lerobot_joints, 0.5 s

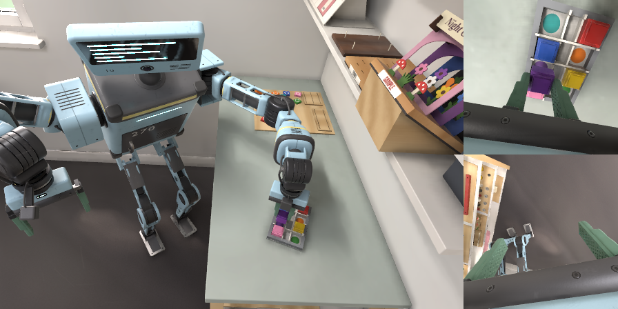R joints 11 130 34 99 127 -90 28, 466 -372 271, 0 0 -100, 0 -100 0, 110. L joints 122 25 -84 63 -93 95 -17, 652 198 72, 0 0 -100, 82 58 0, 33. Torso joints 325. Base. Camera 982 -276 856, -57 43 -70, 56 83 5
{"right_j1.pos": 11.2, "right_j2.pos": 130.3, "right_j3.pos": 33.6, "right_j4.pos": 98.7, "right_j5.pos": 127.5, "right_j6.pos": -89.9, "right_j7.pos": 28.0, "right_grip.pos": 100, "left_j1.pos": 121.6, "left_j2.pos": 24.6, "left_j3.pos": -83.7, "left_j4.pos": 62.7, "left_j5.pos": -93.3, "left_j6.pos": 95.0, "left_j7.pos": -16.9, "left_grip.pos": 30, "t1.pos": 325.1, "forward.pos": 0.0, "left.pos": 0.0, "turn_left.pos": 0.0}

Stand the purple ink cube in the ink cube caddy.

{"right_j1.pos": 11.2, "right_j2.pos": 130.2, "right_j3.pos": 33.6, "right_j4.pos": 98.7, "right_j5.pos": 127.5, "right_j6.pos": -89.9, "right_j7.pos": 28.0, "right_grip.pos": 100, "left_j1.pos": 120.0, "left_j2.pos": 24.8, "left_j3.pos": -84.1, "left_j4.pos": 63.1, "left_j5.pos": -94.1, "left_j6.pos": 93.3, "left_j7.pos": -16.8, "left_grip.pos": 0, "t1.pos": 325.1, "forward.pos": 0.0, "left.pos": -0.1, "turn_left.pos": 0.0}
